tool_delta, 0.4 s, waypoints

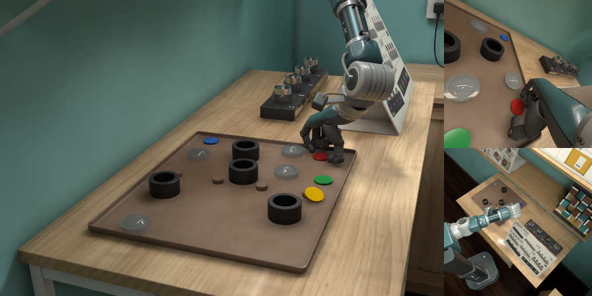R 196 494 1087, -1 100 1, -51 -1 86, 28, tips 16 17 106, 16 77 107, 6 44 75, -10 40 66, -22 39 59. Base. Camera 494, -1 39 92, 100 3 0

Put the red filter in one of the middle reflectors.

R500500501500500500492t501505500i501492500m500500499r500500500l500500500 B500500500
